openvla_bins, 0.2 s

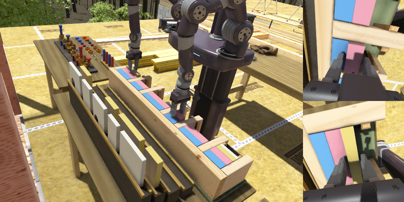R -126 -224 1510, -11 82 56, 83 -23 51, 35. L 133 56 1136, -10 83 55, 83 -23 50, 48. Base. Camera 841, 10 -83 -55

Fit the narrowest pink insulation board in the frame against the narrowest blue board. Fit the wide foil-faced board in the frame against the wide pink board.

130 125 126 128 128 128 96 129 125 126 128 128 128 130 128 128 128
